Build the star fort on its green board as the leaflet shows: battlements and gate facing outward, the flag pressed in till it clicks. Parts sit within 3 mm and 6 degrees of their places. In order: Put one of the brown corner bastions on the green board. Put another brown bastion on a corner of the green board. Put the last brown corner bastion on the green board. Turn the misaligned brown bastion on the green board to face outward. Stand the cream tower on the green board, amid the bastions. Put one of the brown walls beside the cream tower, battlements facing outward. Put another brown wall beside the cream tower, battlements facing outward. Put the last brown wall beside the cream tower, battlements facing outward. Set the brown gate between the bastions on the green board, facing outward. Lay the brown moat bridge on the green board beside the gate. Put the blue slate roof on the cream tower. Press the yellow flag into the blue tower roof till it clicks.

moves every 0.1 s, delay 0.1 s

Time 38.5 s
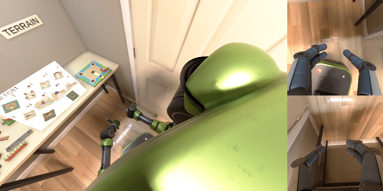C560 R461731345458587524450500413057t500462646i512536646m488536646e545656273 L431727304468590528567500574041t500530646i512471647m488472647e452655193

R500527500e500527500 L500527499e500527500
R500526499e500527500 L500526499e500527500
R500526499e500527500 L501526499e500527500
R501525499e501527500 L501525500e500527500
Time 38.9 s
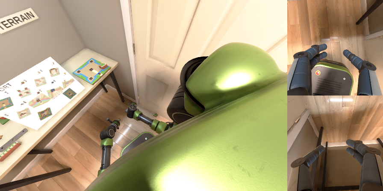C560 R461731345458587524450500413057t500462646i512536646m488536646e545656273 L431727304468590528567500574041t500530646i512471647m488472647e452655193

R501523499e501527499 L501524500e500527499
R501520500e502526499 L500520500e500526498
R500515500e501521499 L500515499e500521498
R500510500e501514500 L500510499e500514499
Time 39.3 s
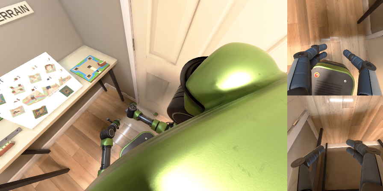C560 R461730345458587524450500413057t500462646i512536646m488536646e546656273 L431726304468590528567500574041t500530646i512471647m488472647e452655192

hold
hold
hold
hold
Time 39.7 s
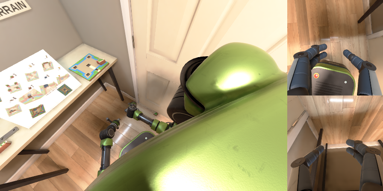C560 R461729345458587524450500413057t500462646i512536646m488536646e546655273 L431725304468590528567500574041t500530646i512471647m488472647e452654192

R500501500 L500501500
R500504500e500504500 L500504500e500504500
R500508499e500508500 L500508500e500508500
R500512499e500513500 L501512499e500513500
R500516499e500517500 L501516499e500517500
